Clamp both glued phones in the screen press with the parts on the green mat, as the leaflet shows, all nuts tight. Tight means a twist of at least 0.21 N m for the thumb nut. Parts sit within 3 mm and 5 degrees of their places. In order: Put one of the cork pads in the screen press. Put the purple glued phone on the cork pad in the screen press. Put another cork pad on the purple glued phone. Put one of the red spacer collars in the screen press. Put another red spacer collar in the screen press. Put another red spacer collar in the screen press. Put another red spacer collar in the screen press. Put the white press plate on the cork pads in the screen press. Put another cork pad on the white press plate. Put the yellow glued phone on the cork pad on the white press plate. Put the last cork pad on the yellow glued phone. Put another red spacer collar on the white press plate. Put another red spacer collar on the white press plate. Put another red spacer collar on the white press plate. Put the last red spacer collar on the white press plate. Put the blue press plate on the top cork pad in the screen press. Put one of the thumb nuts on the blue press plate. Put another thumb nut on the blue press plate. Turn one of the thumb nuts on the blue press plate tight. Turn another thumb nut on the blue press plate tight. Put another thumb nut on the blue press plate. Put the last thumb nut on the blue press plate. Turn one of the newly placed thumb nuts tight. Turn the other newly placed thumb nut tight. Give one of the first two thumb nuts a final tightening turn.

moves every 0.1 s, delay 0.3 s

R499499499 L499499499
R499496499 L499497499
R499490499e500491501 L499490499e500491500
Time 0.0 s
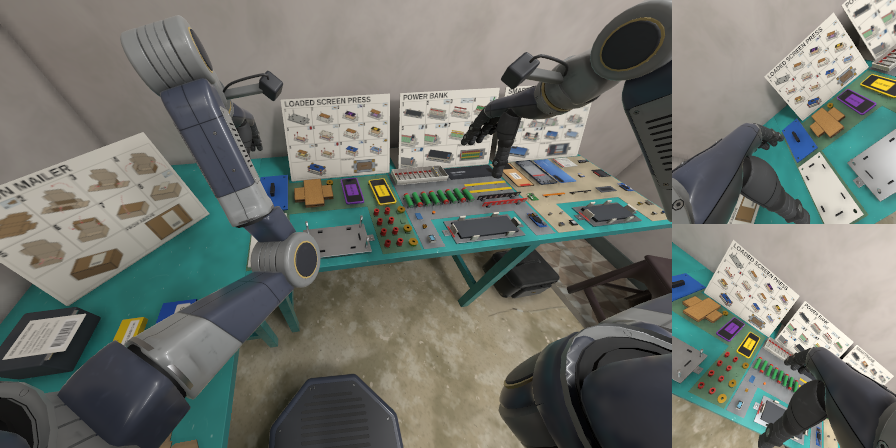C549 R577562350500600500492500600096t515488623i521606624m504606625r487607622l472604602e622557278 L458569356500600500508500400096t515512623i521394624m504394625r488393622l472396602e482583300

R499482498e500483500 L499482498e500483500
R499476498e499478501 L499476498e500478501
R499477498e499480502 L499477498e499479501
R498478499e499480502 L499479499e499479500
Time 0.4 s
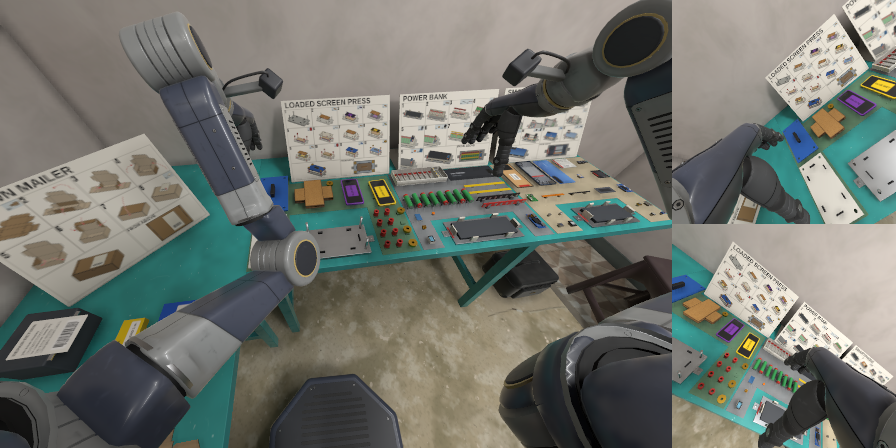C549 R577562350500600500492500600096t515488623i521606624m504606625r487607622l472604602e622558278 L458568356500600500509500400096t515512623i521394624m504394625r488393622l472396602e482584300

R498478499e499479501 L499479499e500479500
R499479499e500480501 L499480499e500480500
R499483498e500483500 L499483498e500483499
R499490498e501489499 L499490498e500490498
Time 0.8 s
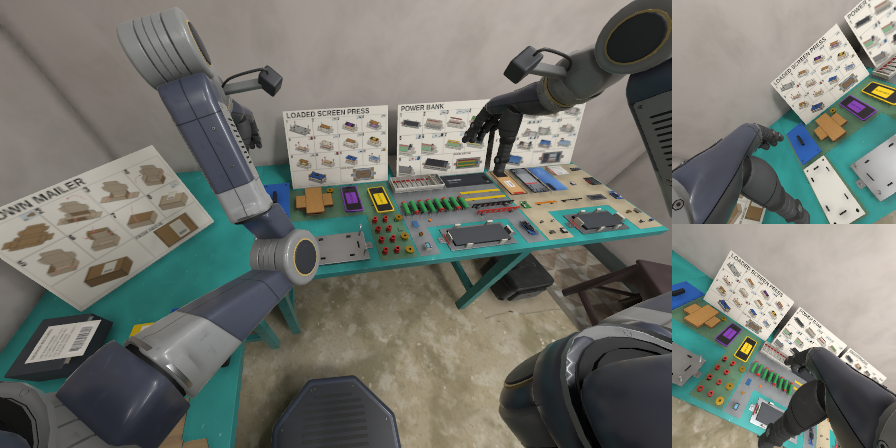C549 R577561350500600500492500600096t515488623i521606624m504606625r487607622l472604602e622557278 L458568356500600500509500400096t515512623i521394624m504394625r488393622l472396602e482583301

L499497499e501498498
hold
hold
hold
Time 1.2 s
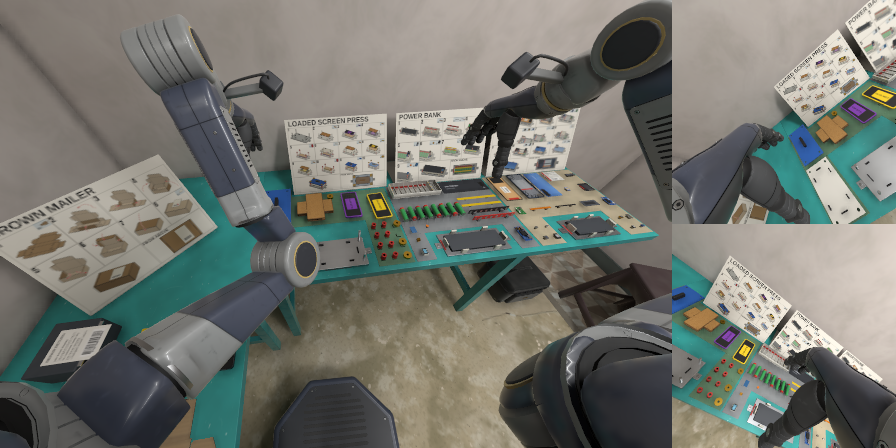C549 R577562350500600500492500600096t515488623i521606624m504606625r487607622l472604602e623557278 L458569355500600500508500400096t515512623i521394624m504394625r488393622l472396602e482583301

hold
B503498501
B511494502
B522488504
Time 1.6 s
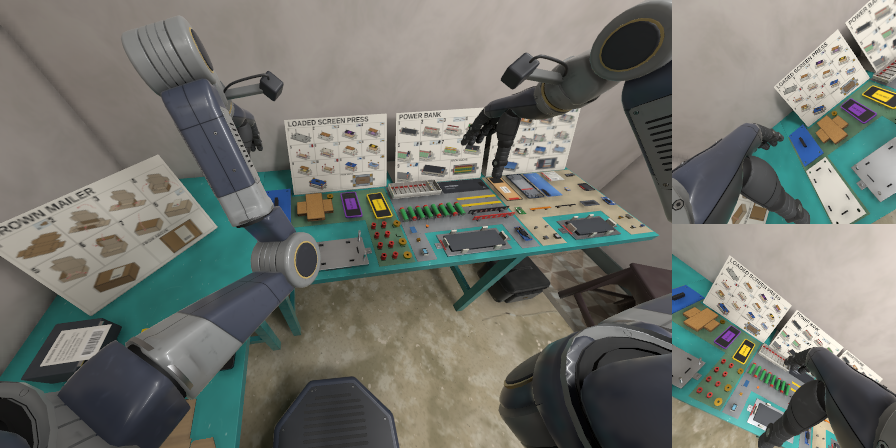C549 R577562350500600500492500600096t515488623i521606624m504606625r487607622l472604602e622557277 L458569356500600500508500400096t515512623i521394624m504394625r488393622l472396602e482583300

B533483506
B541479508
B546476509
B548475510
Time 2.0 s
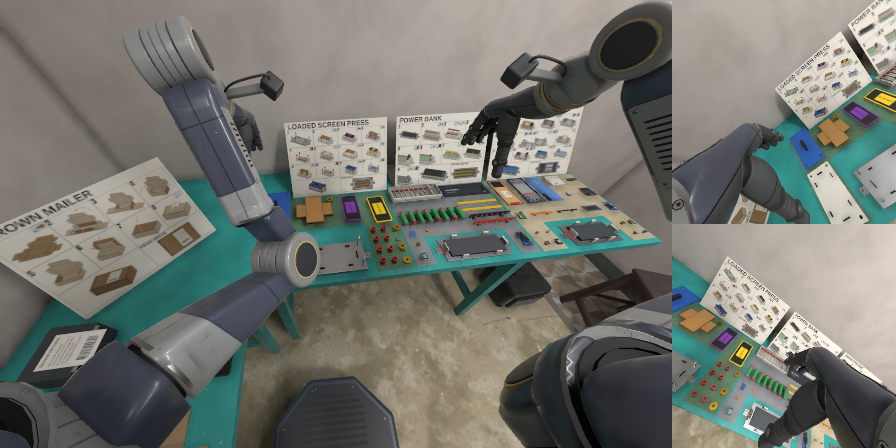C549 R577562351500600500492500600096t515488623i521606624m504606625r487607622l472604602e623557278 L458569356500600500508500400096t515512623i521394624m504394625r488393622l472396602e482583301

B548475510
B545477509
B539480508
B531484506
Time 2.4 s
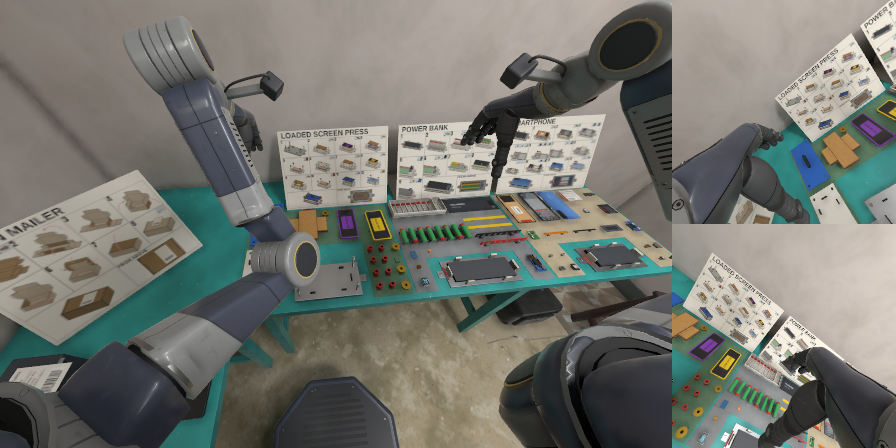C549 R577563350500600499492501600096t515488623i521606624m504606625r487607622l472604602e621557274 L458569356500600500509500400096t515512623i521394624m504394625r488393622l472396602e481583297

B521489504
B510494502
hold
L498498495
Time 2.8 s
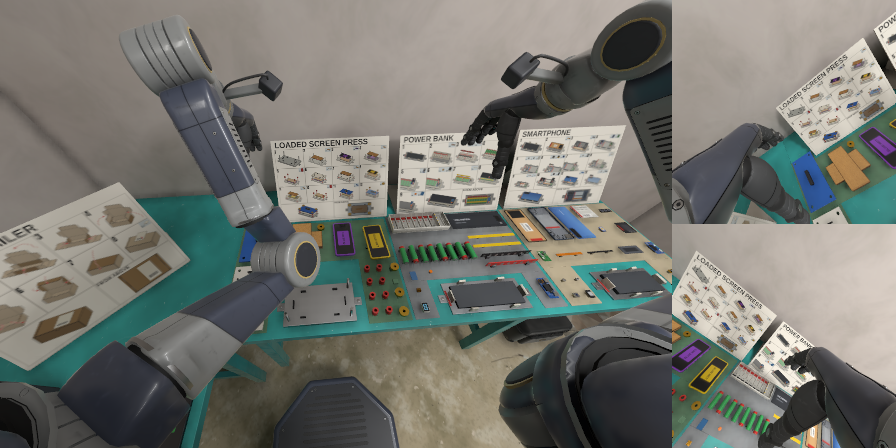C549 R577563349500600499492501600096t515488623i521606624m504606625r487607622l472604602e622557274 L458569355500600499508500400096t515512623i521394624m504394625r488393622l472396602e481583298

hold
hold
hold
hold
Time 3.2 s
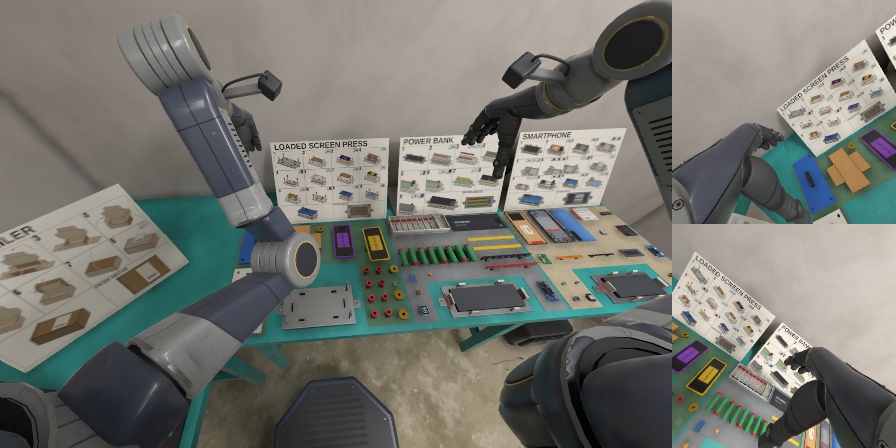C549 R577562350500600500492500600096t515488623i521606624m504606625r487607622l472604602e623557278 L458569355500600500508500400096t515512623i521394624m504394625r488393622l472396602e482583301

hold
hold
hold
R492505499500497500500
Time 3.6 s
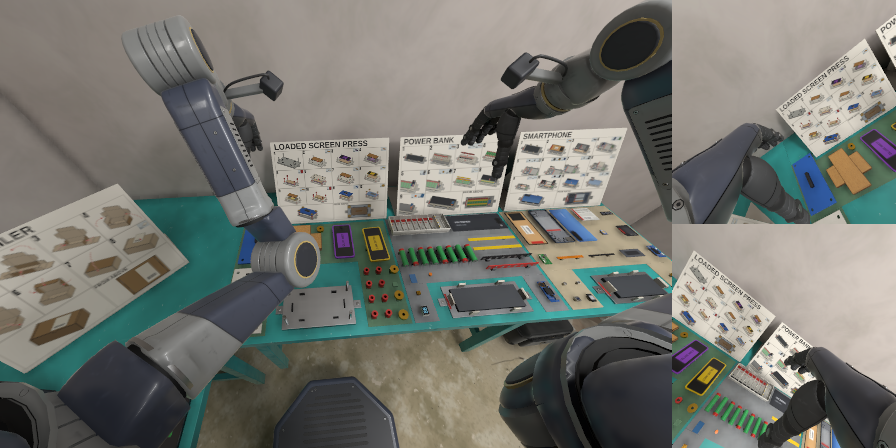C549 R577563350500600499492501600096t515488623i521606624m504606625r487607622l472604602e622557277 L458569355500600499508500400096t515512623i521394624m504394625r488393622l472396602e482583300

R485512500500494500500
R476519500500490500500
R468524499500487500500
R462529498501484500500e493519510
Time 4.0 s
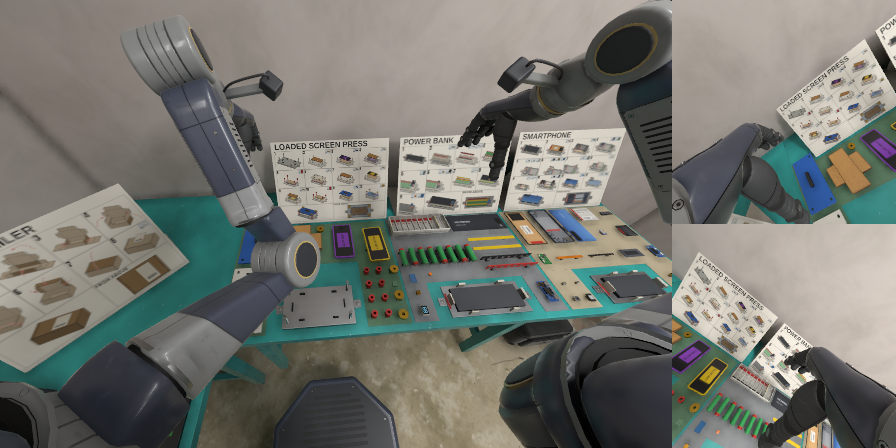C549 R575564350500600500489500599096t515488623i521606624m504606625r487607622l472604602e622558278 L458569356500600500508500400096t515512623i521394624m504394625r488393622l472396602e482583301

R458532498501482500500
R457534499500482501500
R458534499500483501500
R458533499501482501500
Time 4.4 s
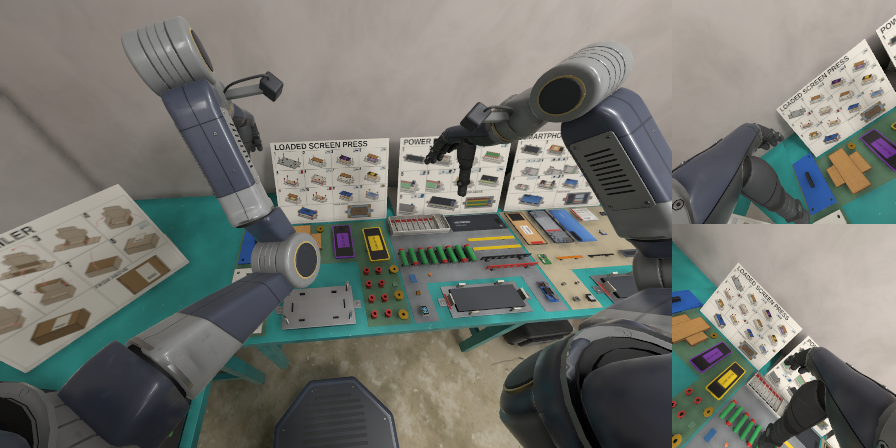C549 R561576350500600500468500595096t515488623i521606624m504606625r487607622l472604602e620566282 L458569355500600500509500400096t515512623i521394624m504394625r488393622l472396602e482583300

R458533499501482500500e487518513
R458534499500482500500
R458533499500482501500
R458533499501483501500
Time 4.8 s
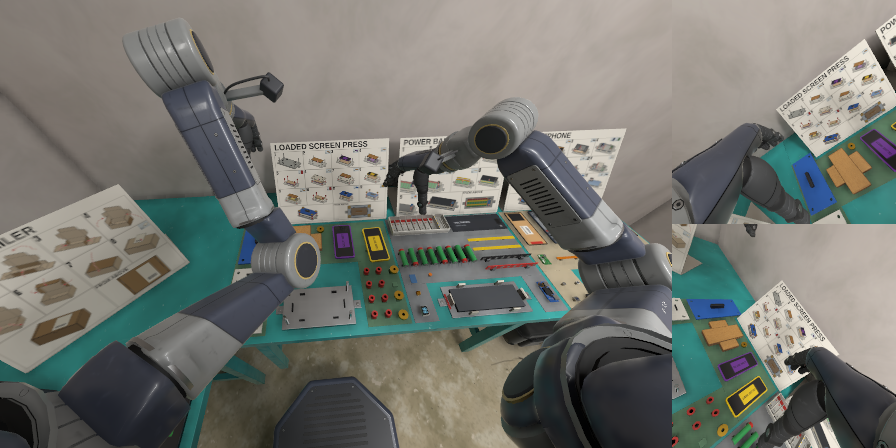C549 R542592350499600500443499582096t515488623i521606624m504606625r487607622l472604602e614576288 L458569355500600500508500400096t515512623i521394624m504394625r488393622l472396602e482583300

R459534499501483500500
R459534499501482501500e477514514
R458533499501482501500e476512515
R458533499501483501500e473512515
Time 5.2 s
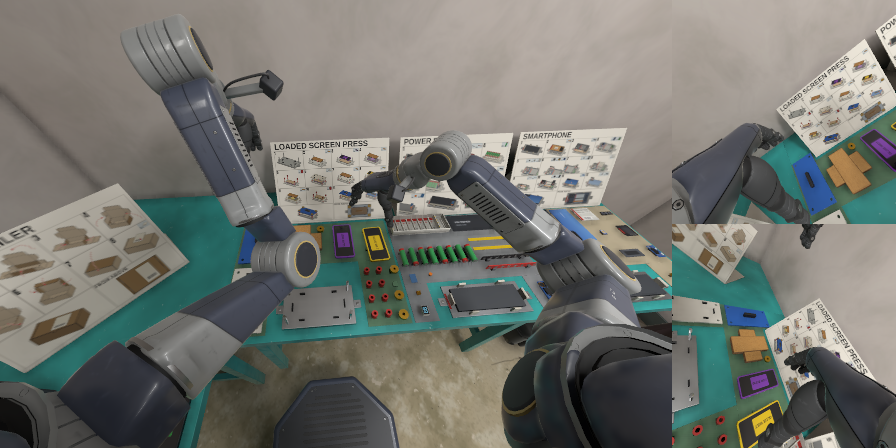C549 R524607350499600500423499563096t515488623i521606624m504606625r487607622l472604602e606584294 L458569355500600500508500400096t515512623i521394624m504394625r488393622l472396602e482583300

R458533499501483501500
R459533499501482500500
R459534499500482500500
R458534500500482501500
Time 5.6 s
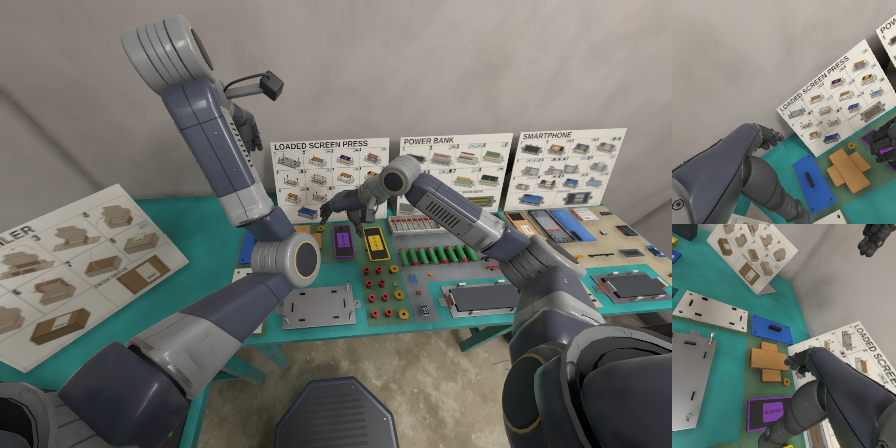C549 R506622351498600500408499540096t515488623i521606624m504606625r487607622l472604602e596590301 L458569355500600500508500400096t515512623i521394624m504394625r488393622l472396602e482583300

R459533499501483501500
R463529499501485501500e463504510
R469524499501487501500e466501509
R478517499501490501500
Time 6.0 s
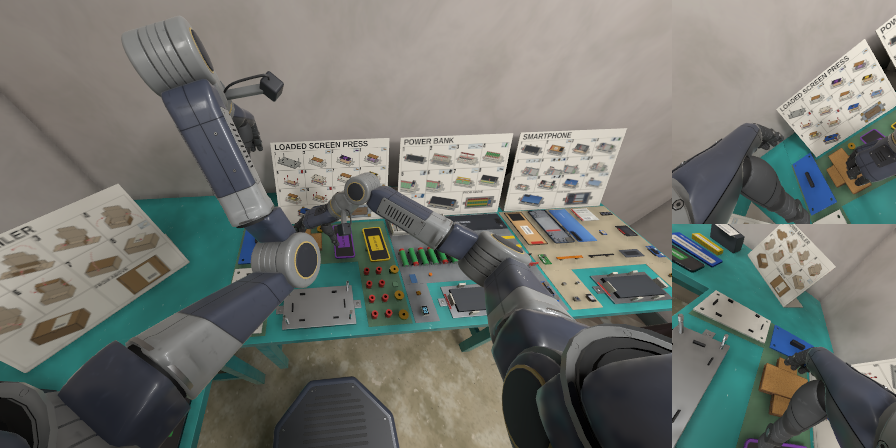C549 R487638351498600499401498513096t515488623i521606624m504606625r487607622l472604602e580594307 L458569355500600500508500400096t515512623i521394624m504394625r488393622l472396602e482583300

R485512499501494500500
R492507499501496500500
R496503499
hold
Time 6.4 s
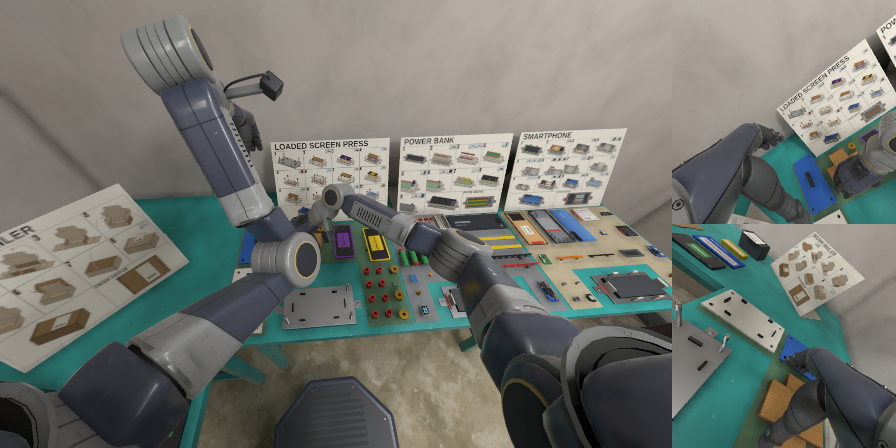C549 R475648351498600499400498494096t515488623i521606624m504606625r487607622l472604602e566596310 L458569355500600500508500400096t515512623i521394624m504394625r488393622l472396602e482583300

hold
R500499499
hold
hold
hold
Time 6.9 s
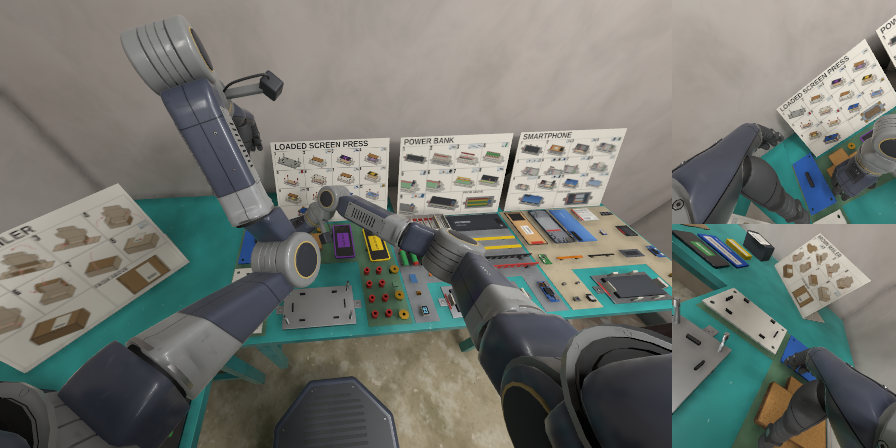C549 R473649351498600500400498492096t515488623i521606624m504606625r487607622l472604602e562596310 L458569355500600500508500400096t515512623i521394624m504394625r488393622l472396602e482583300

hold
R500498498
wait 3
Rm500499500
Ri498500500m500485500r500492501l500499501
Ri496500500m500453485r500462496l502480507
Ri495500500m501445465r502437471l505448498
Rm502458453r502447450l507438471
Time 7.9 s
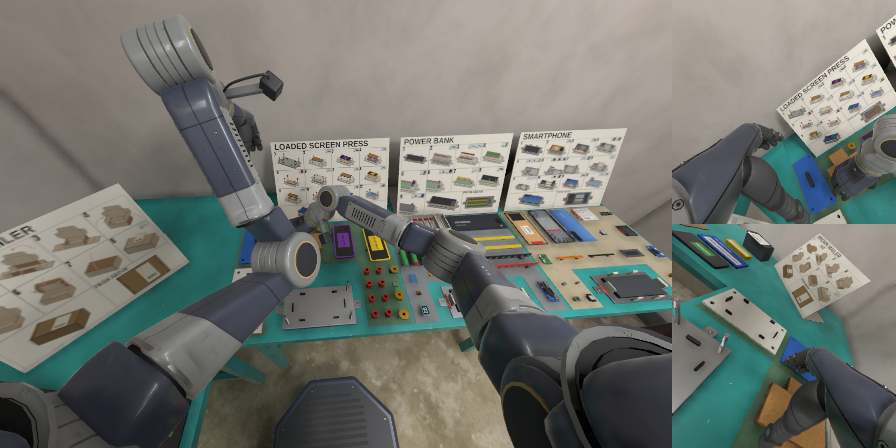C549 R473649351498600500400498492096t515488623i521606624m504605625r487607622l472604602e562596310 L458569355500600500508500400096t515512623i521394624m504394625r488393622l472396602e482583300

Ri498500500m502483464r502474452l505459452
Rm501495483l502486462
Rm501499495r501500491l500500483
hold
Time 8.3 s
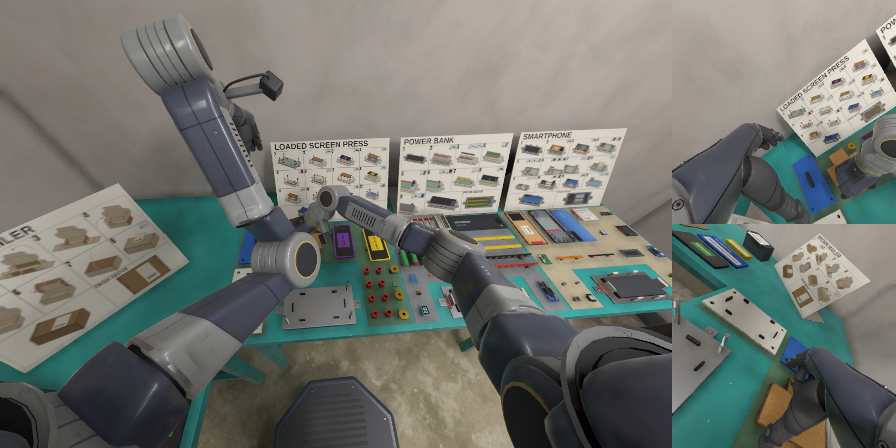C549 R473649351498600500400498492072t515488623i516604624m505546585r489541583l478543589e562596310 L458569355500600500508500400096t515512623i521394624m504394625r488393622l472396602e482583300

R501504499500499500500t500508501i500492501m500500499r500500498l501501497
R502511500t500502501i500497501
R502517500500499500500t500512503i500488503m500500498r500500498l500501498
R502518500t500505501i500496501m500499500r500501500l500500499
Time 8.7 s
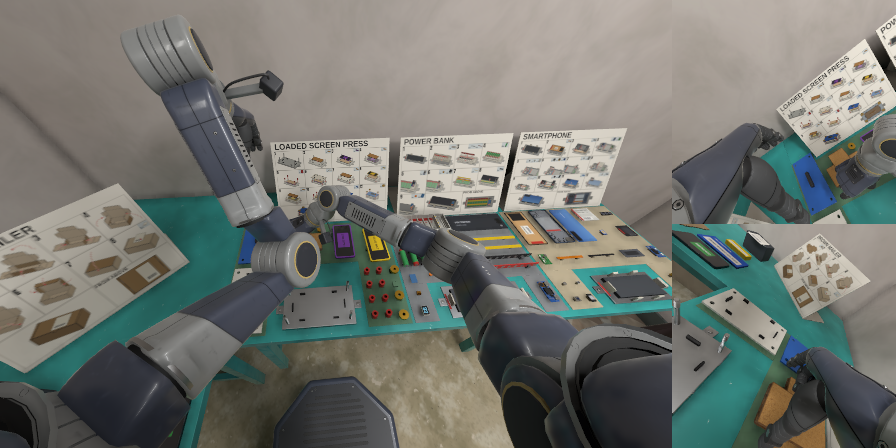C549 R473649351498600500400498492071t515488623i515605624m506544575r490540567l478538561e562596311 L458569355500600500508500400096t515512623i521394624m504394625r488393622l472396602e482583300

R501515500500499500500t500508501i500492501m500500499r500500499
R500510499t500498499i500502499m500500501r500500501l500500501
R500505498t500505499i500494499
Rt500508499i500492499
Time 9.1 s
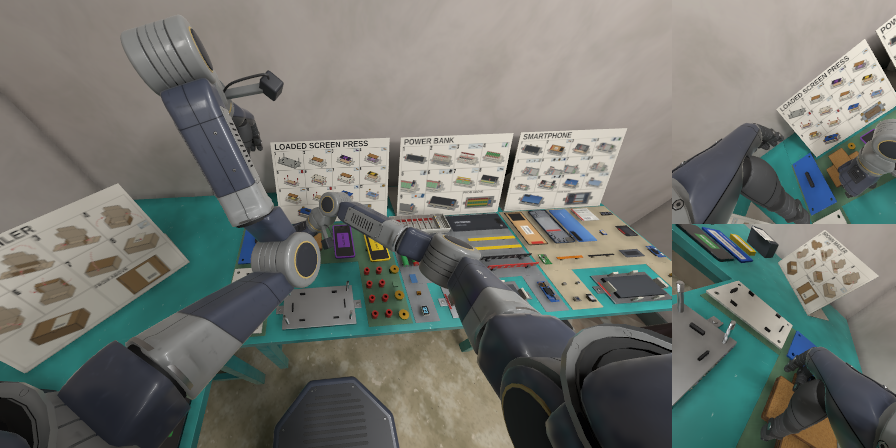C549 R474656351498600500400498490056t515498626i516595627m506543574r490540566l479539559e561598309 L458569355500600500508500400096t515512623i521394624m504394625r488393622l472396602e482583300

Rt500509499i500491499
Rt500504500
Rt500504500i500495500r500500499l501500499
Rt500512500i500488500m500500497r500500497l501500498
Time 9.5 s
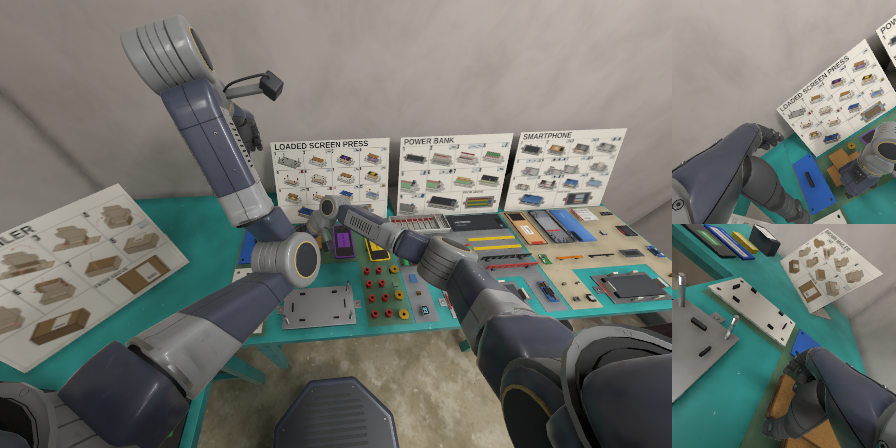C549 R474659351498600500401498490046t515504625i516587626m506544574r490540566l478539560e560600308 L458569355500600500508500400096t515512623i521394624m504394625r488393622l472396602e482583300

Rt501520499i501480499l501500497
R500493499t501521499m500500497r500500497
R500483498500501500500t501523498i501478498m500500497r500500497l501500497
R500478495500505500500i502479498m500500497r500500497e511493503
R500479490500510500500m500500497r500500497l500500498e517495501
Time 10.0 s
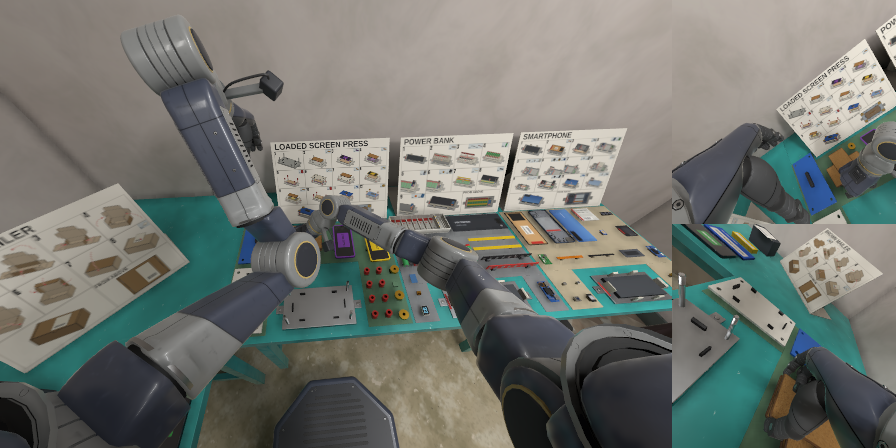C549 R474659351498600500401498490044t515505624i515585625m506544572r490540564l479539558e560600308 L458569355500600500508500400096t515512623i521394624m504394625r488393622l472396602e482583300

R501482485500515500500i502478498m500500497r500500497l500500498e520498498
R501486483500517500500t500493501i499510501m500500506r500500502l500500502
R500489482500518500500m500500506
R500492485500515500500t499486501m500500506
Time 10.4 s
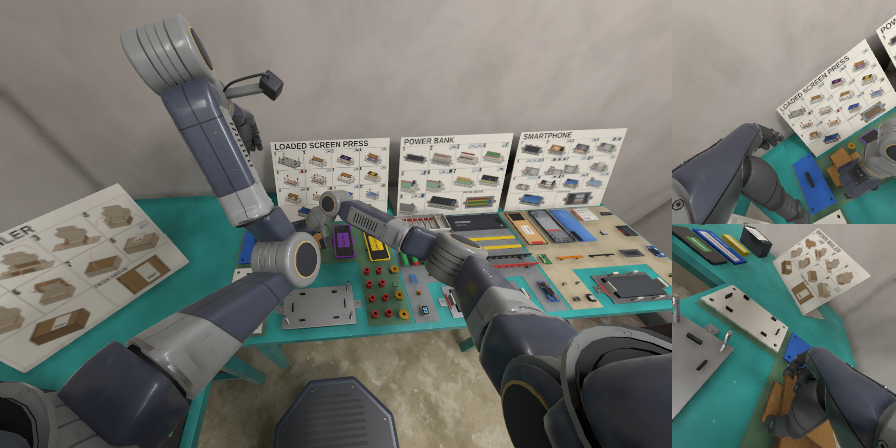C549 R474651349498600500400498498025t515518624i516573625m506544569r490540561l479539555e565597309 L458569355500600500508500400096t515512623i521394624m504394625r488393622l472396602e482583300

R499496492r500500502l500500502
Rr500500502
Rr500500502l500500502
Rt500499500i500501500r500500502l500500502
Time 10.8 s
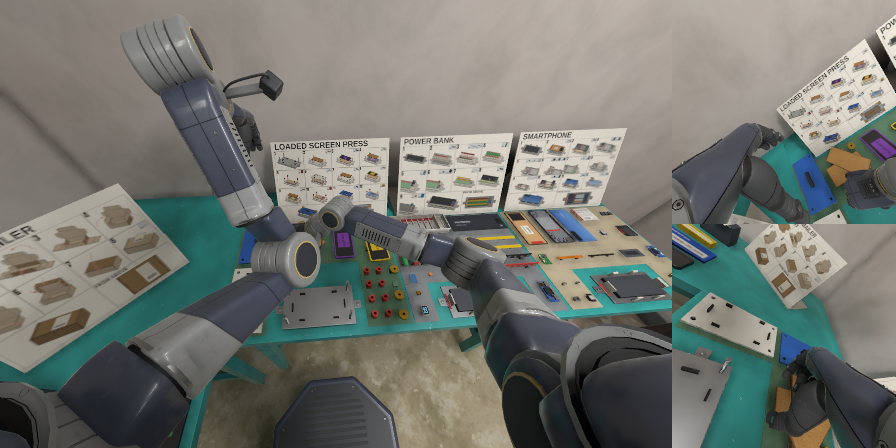C549 R474646342498600501403497523035t515512625i515582626m506543574r490540563l479539557e572598307 L458569355500600500508500400096t515512623i521394624m504394625r488393622l472396602e482583300

Rt500491500i500509500
Rt500488500i500512500
Rt500490500
hold
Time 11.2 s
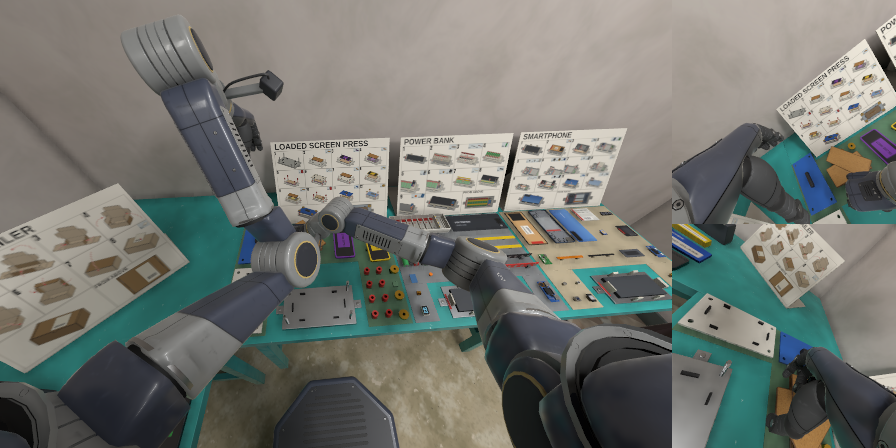C549 R474646342498600501403497524038t515510624i515583626m506543574r490540565l479539559e572598307 L458569355500600500508500400096t515512623i521394624m504394625r488393622l472396602e482583300

hold
hold
hold
hold
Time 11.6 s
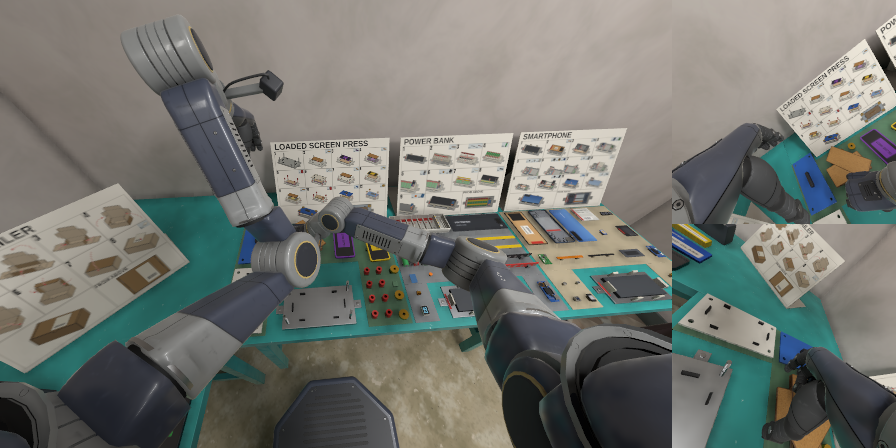C549 R474646342498600501403498524055t515498624i515595626m506543574r490540566l479539560e572598307 L458569355500600500508500400096t515512623i521394624m504394625r488393622l472396602e482583300

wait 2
L499498499501501501500
L496496501502502502500
L493494503503504503500e491501504
L491492504505506505500e485503506
L488489505507507507500e480504507
L485487506508509509500e477504507
L484486506508511511500e474504507
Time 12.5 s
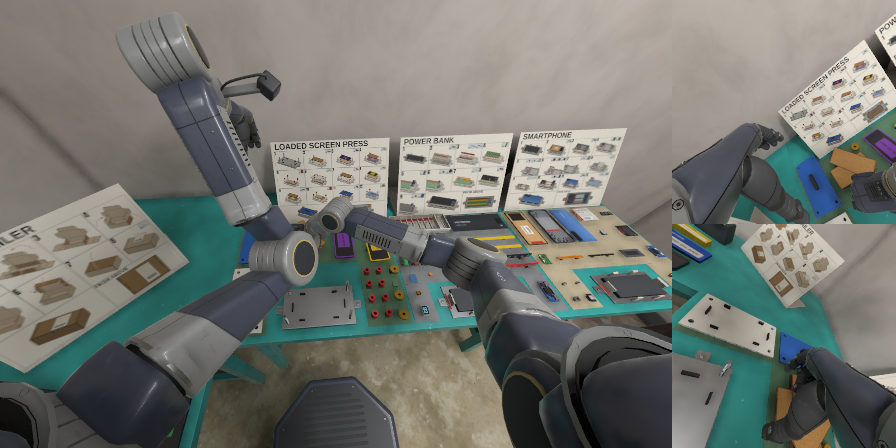C549 R474646342498600501403497524055t515498624i515595626m506543574r490540566l479539560e572598307 L456568356497600502505503400096t515512623i521394624m504394625r488393622l472396602e480583301

L483485506509513513500e470505507
L482484506509515515500e465505507
L482485506508516517500e461505505
L483487505508517520500e458506502
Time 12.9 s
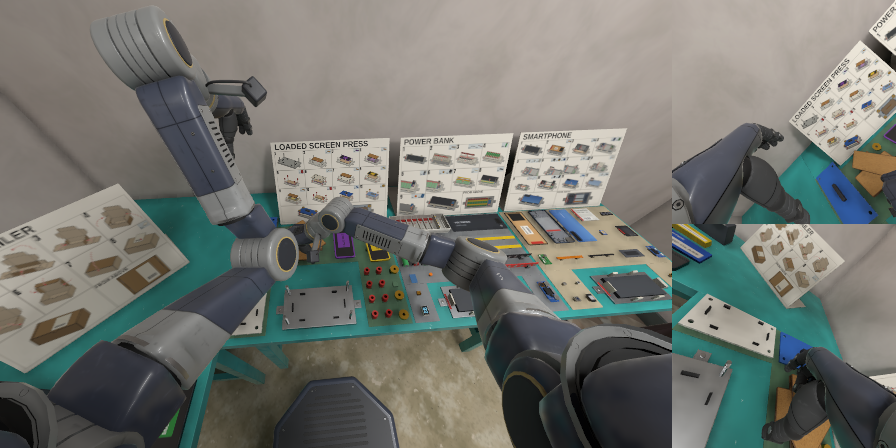C549 R474646342498600501403497524055t515498624i515595626m506543574r490540566l479539560e572598307 L450562360484598515490513401096t515512623i521394624m504394625r488393622l472396602e471585304

L484490503507519522500e456507499
L485494502505521523500e453507496
L486499501504522523500e451507492
L488505499502523524500e450507487
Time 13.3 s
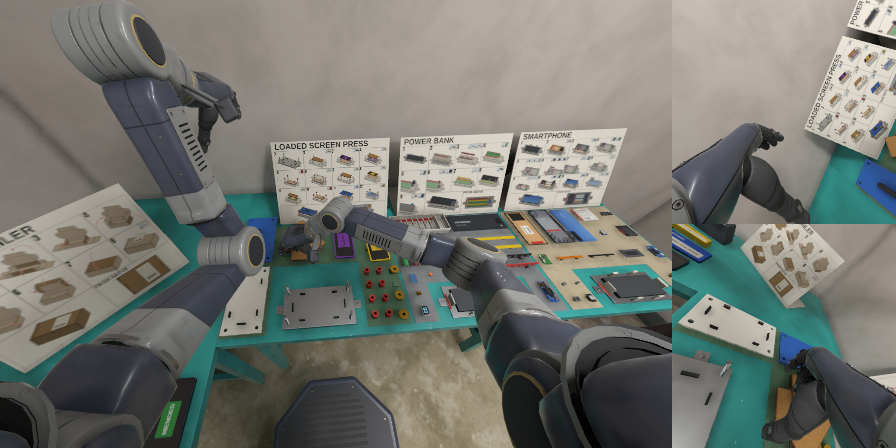C549 R474646342498600501403497524055t515498624i515595626m506543574r490540566l479539560e573598307 L442555364465587533462519409096t515512623i521394624m504394625r488393622l472396602e454587306

L489512497499522523500e450506483
L487519494496518518500e451504479
L483527491492514512500e451503475
L480533488489511508500e453501472
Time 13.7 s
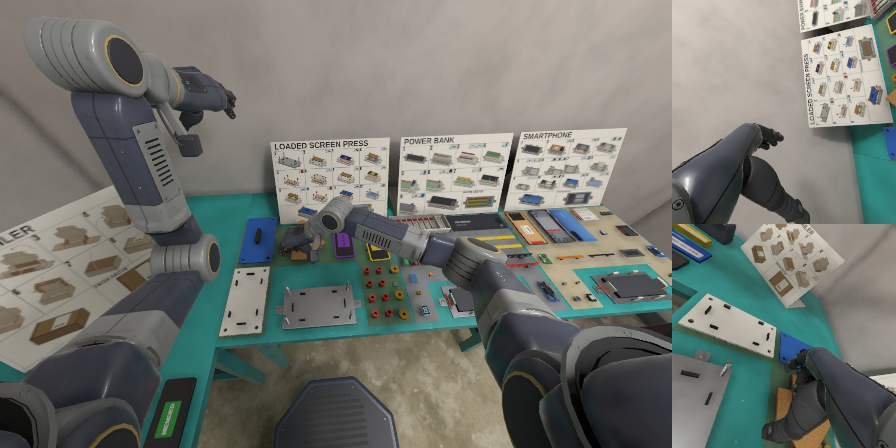C549 R474645342498600501403498524055t515498624i515595626m506543574r490540566l479539560e573598307 L435554366450569552430503429096t515512623i521394624m504394625r488393622l472396602e433589303

L478538484487509505500e456500468
L477542480485508503500e459500464
L477545475484507500500e464500462
L479545471484506498500e467500459
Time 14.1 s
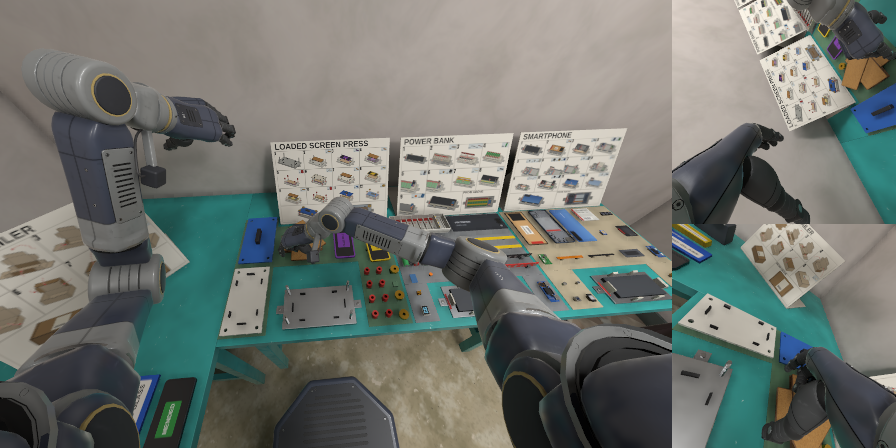C549 R474646342498600501403498524055t515498624i515595626m506543574r490540566l479539560e573598307 L428566363448564557417479448096t515512623i521394624m504394625r488393622l472396602e411591292

L481544467483505496500e471498459
L483543464483504493500e476498459
L485541461484503491500e480499458
L488537460485502489500e485500460
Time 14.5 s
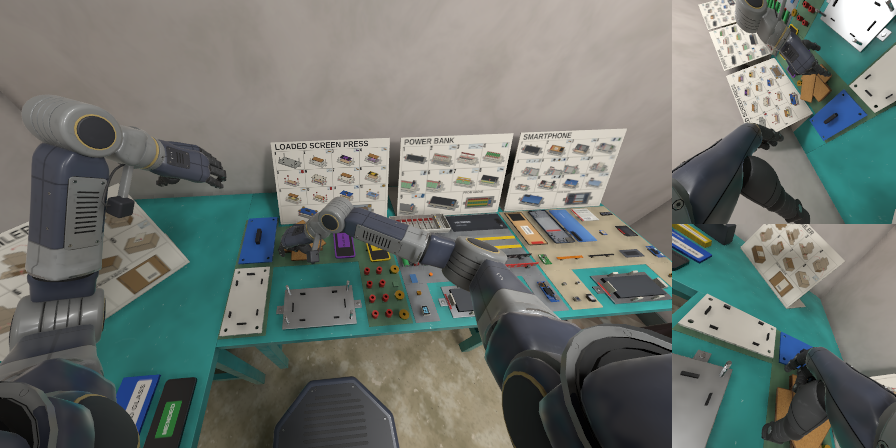C549 R474646342498600501403498524055t515498624i515595626m506543574r490540566l479539560e573598307 L418586352453575546413467464096t515512623i521394624m504394625r488393622l472396602e394591275

L492533460486500488500e489500462
L495529461487499488500e491498464
L497525463488499488500e494498467
L499520466490498488500e496498470
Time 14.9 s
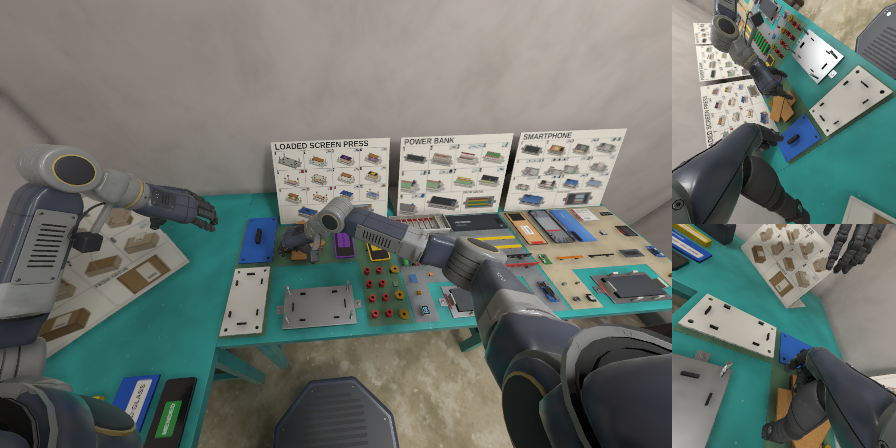C549 R474646342498600501403498524055t515498624i515595626m506543574r490540566l479539560e573598307 L411605335465589528407471476096t515512623i521394624m504394625r488393622l472396602e385591256

L501516470492498489500e498498473
L502513474493498490500e499498477
L503510478494498491500e500499481
L502507482495498492500e500498485
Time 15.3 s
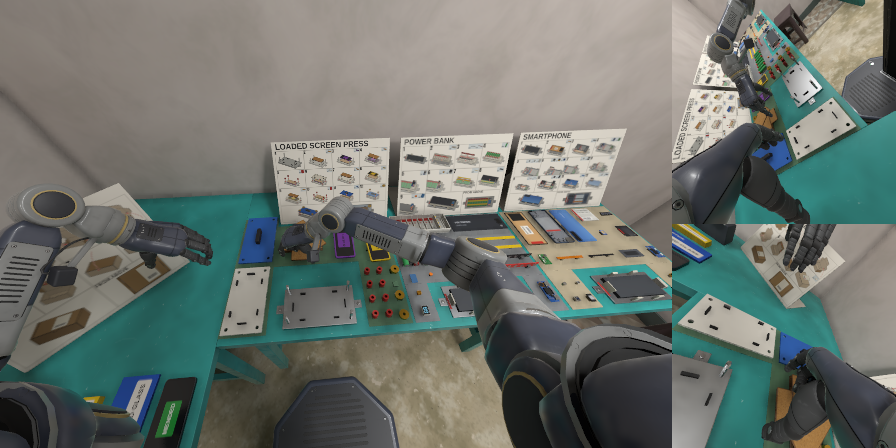C549 R474645342498600501403498524055t515498624i515595626m506543574r490540566l479539560e573598308 L410617318482598511404485478096t515512623i521394624m504394625r488393622l472396602e383590240

L502505486497498494500e501499489
L502503490498498496500e501500493
hold
L501500498
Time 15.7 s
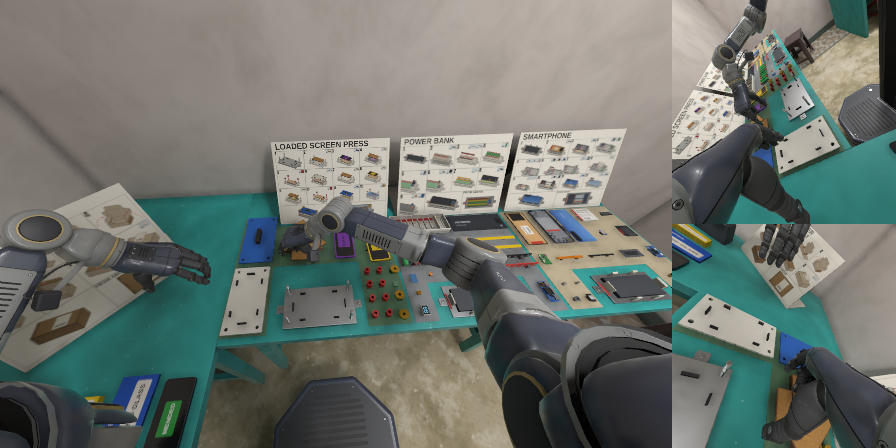C549 R474646342498600501403498524055t515498624i515595626m506543574r490540566l479539560e573598308 L411622308496600502403497476096t515512623i521394624m504394625r488393622l472396602e382590231

hold
hold
hold
hold
L502498499
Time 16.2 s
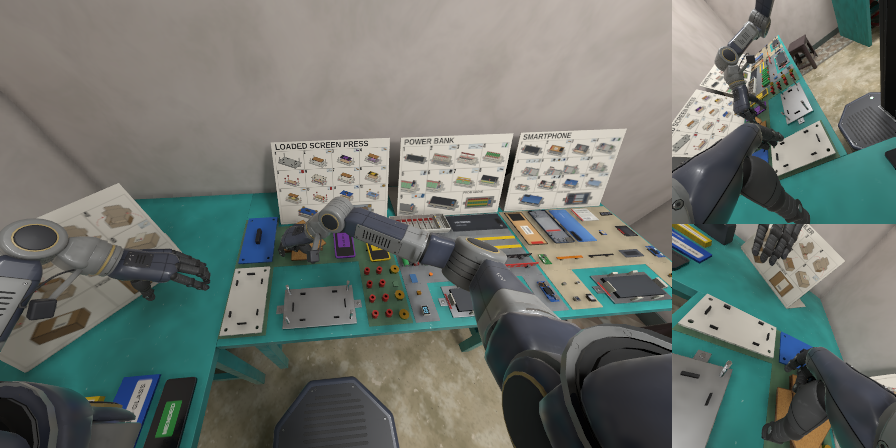C549 R474646342498600501403498524055t515498624i515595626m506543574r490540566l479539560e573598308 L412624305500600500403500474096t515512623i521394624m504394625r488393622l472396602e383590228

L502498498
hold
L502499499
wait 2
R511497497 L508502504500499500500
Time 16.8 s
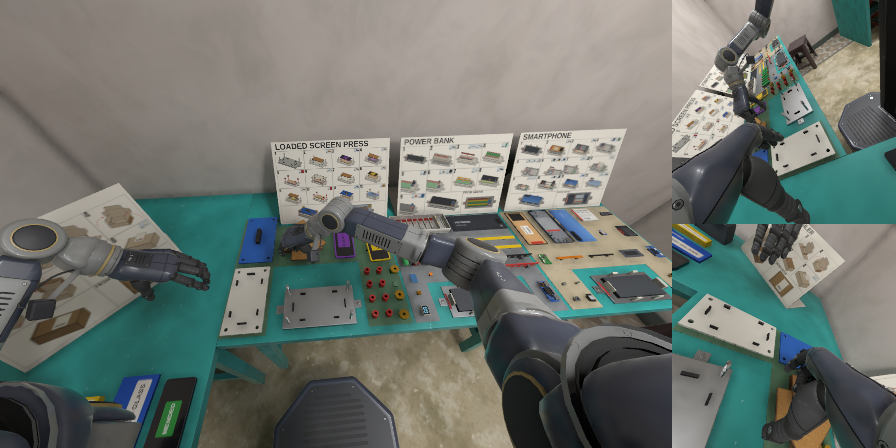C549 R474646342498600501403498524055t515498624i515595626m506543574r490540566l479539560e573598308 L412623305500600500403500474096t515512623i521394624m504394625r488393622l472396602e383590228

R523494495500499500500 L517505511500498500500
R536492493500498500500 L528508518500496500500
R545490492500497500500e535500484 L535510524500494500500e502507522
R549489491500497500500e537498481 L538512527500494500500e503506526
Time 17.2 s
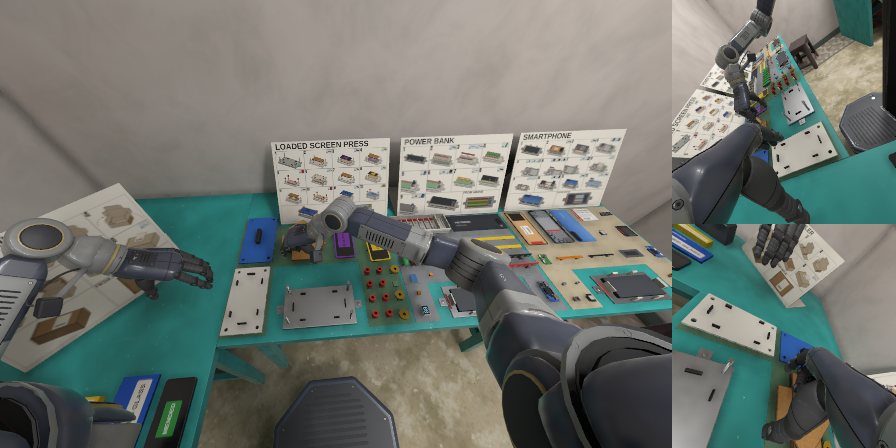C549 R478645342498600501403498524055t515499624i515595626m506543574r490540566l479539560e575598307 L414624307500600500404500473096t515512623i521394624m504394625r488393622l472396602e383591229

R550488491500497499500e536499478 L540513527501494499500e505508528
R551488490500497499500e534499476 L540513527501493499500e507509529
R551488490499497499500e532497474 L540513528501493500500e508507531
R551488491499497499500e529496473 L540513528501493500500e510506533
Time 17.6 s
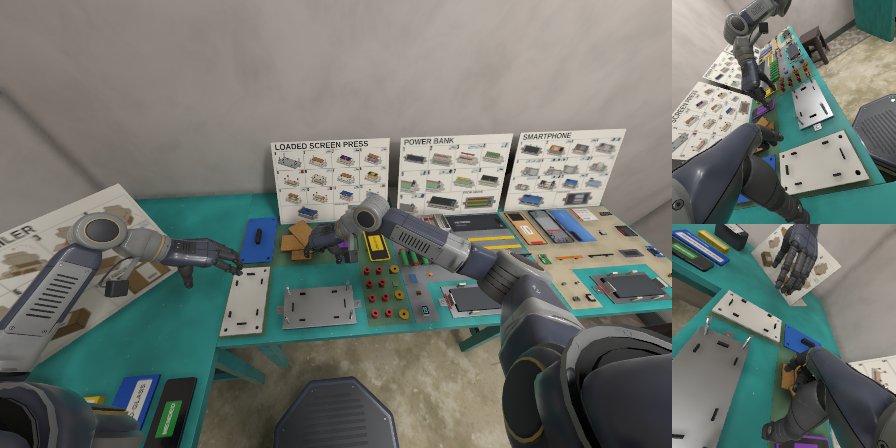C549 R496641338498600501402498520055t515499624i515595626m506543574r490540566l479539560e589599299 L429629318500600499406500466096t515512623i521394624m504394625r488393622l472396602e384594238

R551488491499497499500e527496473 L540513528501493499500e512506533
R551489491499497499500e525495472 L539513529501493499500
R551489491500496499500e522494472 L539513528501493500500
R548489491e519493474 L540513528501493500500
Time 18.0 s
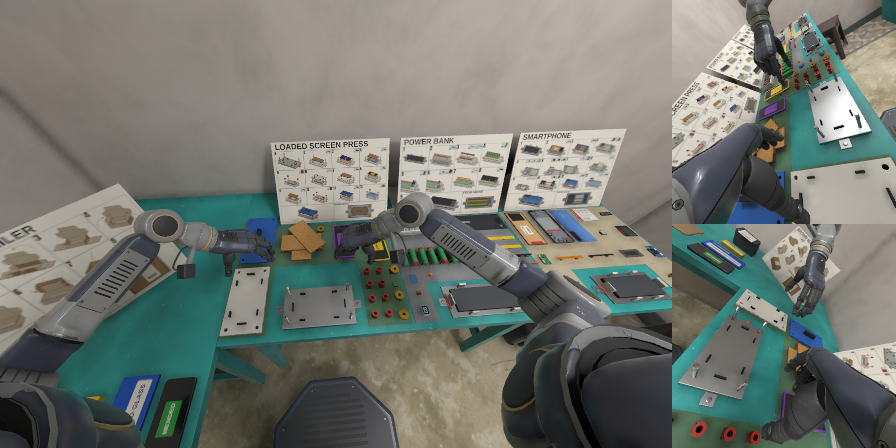C549 R519636334499600501401499516055t515499624i515595626m506543574r490540566l479539560e604599287 L447636331501600500410501456096t515512623i521394624m504394625r488393622l472396602e387597252

R544489492499497499500 L540513528501493499500
R534491494 L539513529501493499500
R523495495 L538513529501494500500
R513497497500499500500 L536512527501494500500
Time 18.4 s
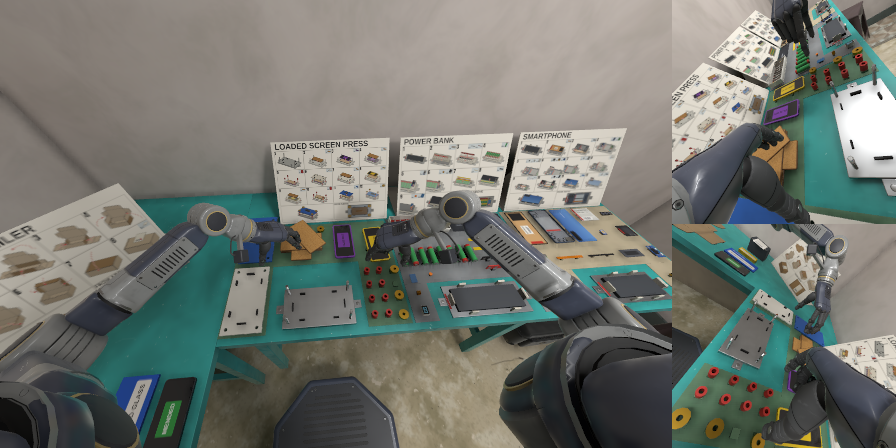C549 R540631331499600501401499511055t515499624i515595626m506543574r490540566l479539560e614596274 L464641343502600500415501447096t515512623i521394624m504394625r488393622l472396602e394598267

R507498498 L532511523501494500500e524498525
L523508517502495499500
R500499499 L515505512
L508502507501498500500
